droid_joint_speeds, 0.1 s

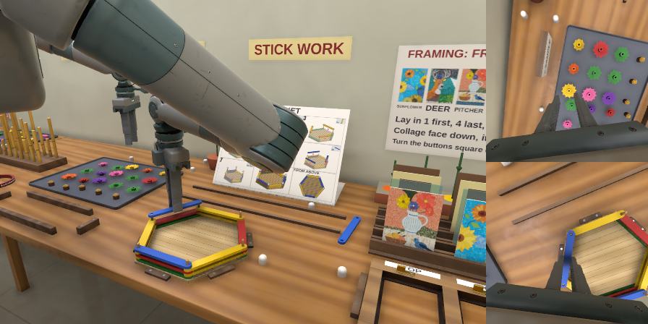R joints 53 13 -91 113 53 -95 104, 388 38 56, 0 0 -100, -10 -99 0, 17. L joints 81 79 -108 106 80 -65 -16, 461 532 122, 0 0 -100, -72 -69 0, 36. Torso joints 805. Base. Camera 50 -682 440, 59 74 -32, 78 -62 -1

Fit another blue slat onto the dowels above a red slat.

[-0.03, 0.00, -0.02, -0.05, -0.04, 0.04, -0.03, 1.00, 0.00, 0.00, 0.00, 0.00, 0.00, 0.00, 0.00, 0.72, 0.000, 0.000, 0.000, 0.00]
